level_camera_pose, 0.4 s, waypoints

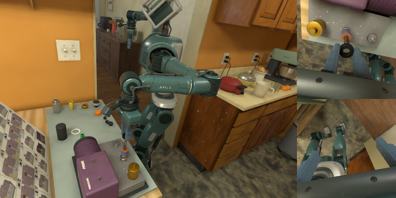R -114 258 1309, 0 100 0, -2 0 100, 110. L -29 415 475, 0 100 0, -51 0 86, 25. Base. Camera 604, 6 47 88, 99 -13 0
R472565577500600500498500600110 L493604369500600500449500586025 B500500500

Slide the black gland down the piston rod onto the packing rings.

R472564577500600500498500600110 L493608369500600500447500585022
